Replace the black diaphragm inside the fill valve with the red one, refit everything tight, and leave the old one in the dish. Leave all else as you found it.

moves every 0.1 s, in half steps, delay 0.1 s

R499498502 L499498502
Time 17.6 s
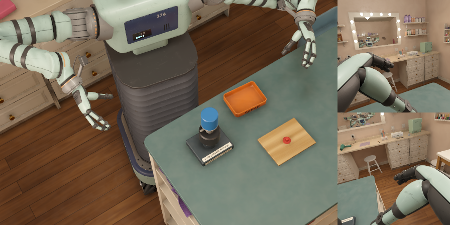C558 R437813448578562501496508400081t513490603i518589604m503590605e338793505 L578814491452563439451538579081t513510603i518411604m503411605e585848587

hold
Re498510495
hold
Re498518490
Re498522488
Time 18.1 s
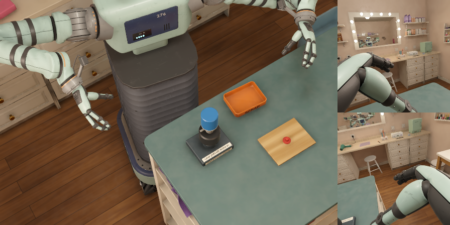C558 R437813448579562501496508400081t513490603i518589604m503590605e338794505 L578814491452563439451538579081t513510603i518411604m503411605e585848587

Re498522488
Re500526485
Re498530484
Re502534481
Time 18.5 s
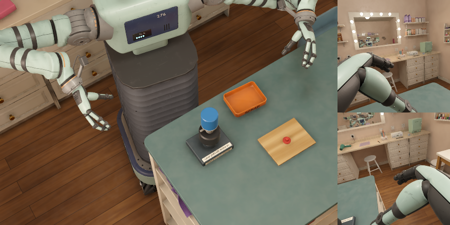C558 R437813447578562501495508400081t513490603i518589604m503590605e338800502 L578814491452563439451538579081t513510603i518411604m503411605e585848587

Re501544478
R503502503500498500500e506540476 L492496499t500495501i500505501m500505500
R515512505499494497500e506514485 L477498492504498500500
R533528505500490496500e506494487 L457500483510494498500i500505501m500505500
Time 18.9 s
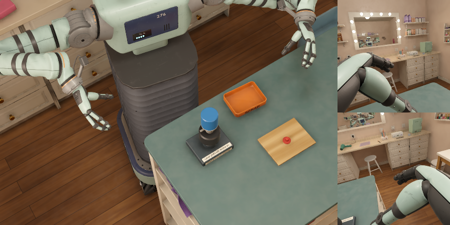C558 R437813448579562502496508400081t513490603i518589604m503590605e339809497 L577814491452563439451538579081t513510603i518411604m503411605e585848587

R551546509499484493500e515490476 L433502473514492497500t500495500i500504500m500505500
R564556508498480488500e521518457 L416502463517490496500t500487502i500508501
R568562508500478489500e532562442 L408504460519488497500t500498500i500501500m500501500e533402455
R572566510500476489500e542590438 L405504458520490498500t500488501i500507501m500505500e528392436
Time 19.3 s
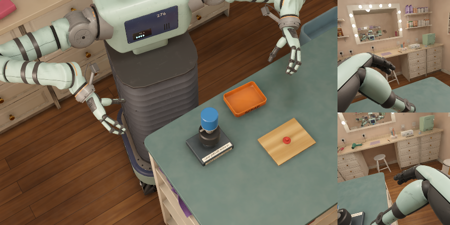C558 R449823449581558510508507401081t513490603i518589604m503590605e342809491 L564815484457570444447531579070t513502605i518420606m503418605e590836584

R574566510498476488500 L406504459520490498500t500504499i500498499m500501500e517392416
R576564511498476488500 L410502461519488497500e505422389
R575564513498476488500 L409502463519488497500i500496499e488456357
R573564512498476488500 L406502461519488497500
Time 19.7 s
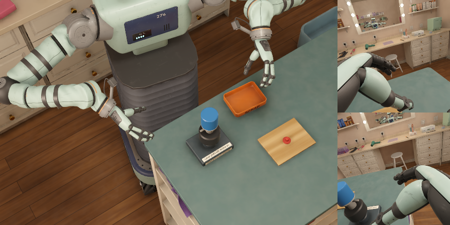C558 R465838451582551525526506404081t513490603i518589604m503590605e352829479 L544817475463579452440520578065t513499605i518421606m504420605e594815565

R571564511498478490500 L406502459519488497500
R566558509498480490500 L408506460521490496500
R555550509500484491500 L409510463521490496500
R542538508501488494500 L423520471519488497500
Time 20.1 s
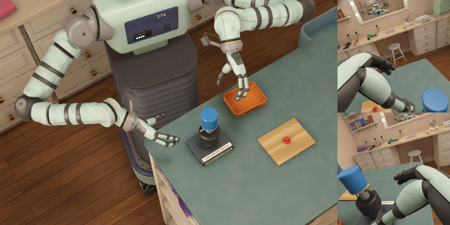C558 R480850454580546538541502409081t513490603i518589604m503590605e365845474 L527819467468586460434511575070t513502605i518419605m503420605e585806533

R528524506500492496500 L447536481516490498500
R515512505499496497500 L472540490513492499500e469510460
R507504503 L490532498509494500500
R504498502 L499520502504498500500
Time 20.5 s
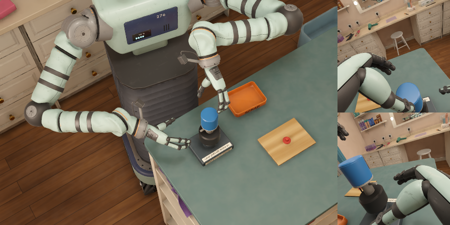C558 R488858455579542545549500413081t513490603i518589604m503590605e370849472 L512827461474592471428501569070t513502604i518419605m503420605e574801518

R501496503500500500500
hold
hold
hold
hold
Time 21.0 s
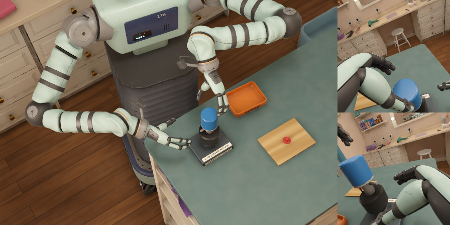C558 R488858455579542545549500413081t513490603i518589604m503590605e371850472 L511830461474593473427500569070t513502604i518419605m503420605e573802517

R501496503
R500494504 L500494504
hold
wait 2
R513502499 L500510500
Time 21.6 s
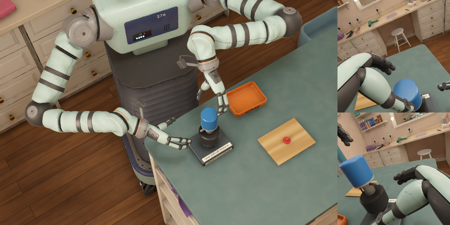C558 R488858455579542545549500413081t513490603i518589604m503590605e371849472 L512829461474593473427500569070t513502604i518419605m503420605e573802517

R531508498 L500522496
R551518498 L501530494
R564524499 L502536494
R563524506 L503538499
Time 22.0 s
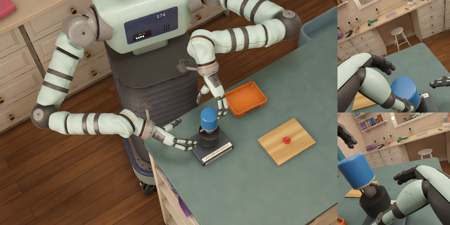C558 R495861454579542545549500413081t513490603i518589604m503590605e377853471 L511834460474593473427500569070t513502604i518419605m503420605e573806517

R555522513 L501534503t500497500i500503500m500503500
R546520520 L498526504t500495500i500506500m500505500
R538516523t500502501i500498501m500497500 L498516504m500505500e498524499
R529512519t500505501i500495501m500495500 L499508502t500495500i500506500m500505500
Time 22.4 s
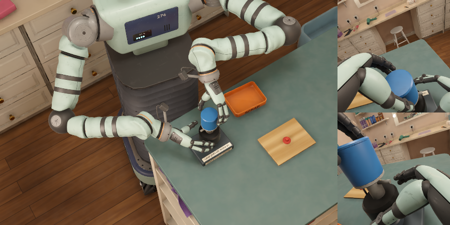C558 R507866456579542545550500413081t513490603i518589604m503590605e389860470 L512842459474593473427500569065t513499605i518422605m504422605e574811517

R520508515m500495500 L499500502t500495500i500506500m500505500
R509504508t500506500i500495500m500495500 Lt500495500i500506500m500505500
Rt500506500i500495500m500495500 Lt500496500i500505500m500505500
Rt500506500i500495500m500495500 Lt500496500i500500501m500505500
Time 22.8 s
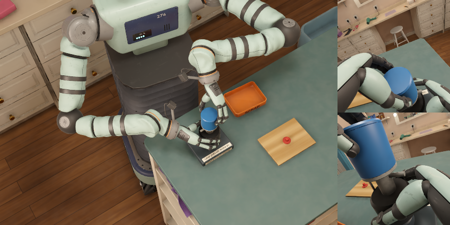C558 R512869459579542545549500413076t513495604i518583605m503584605e394863472 L512843459474593473427500569053t513494605i518429605m504428605e574813517

Rt500506500i500495500m500495500 Lt500501500m500505500
Rt500501500i500499500m500495500 Lt500491500i500507500m500503500
Rt500510501i500494501m500497500 Lt502471495i500520497m500509498
Rt501530498i500481500m500491500 Lt504454485i499531492m500515496
Rt503549489i499469497m500484498 Lt505451480i499533490m500517495
Rt504553485i499465495m500481498 Lt505451479i499534489m501519495
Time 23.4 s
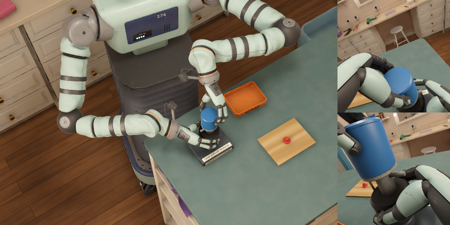C558 R512869459579542545549500413064t513502605i518578605m504579605e394863472 L512843459474593473427500569047t513491605i518431606m503431605e574813517

Rt504552484i499465494m500480497 Li499535489
Ri499464494 L499494502
L499490502
L499484502
L500478504500498500500
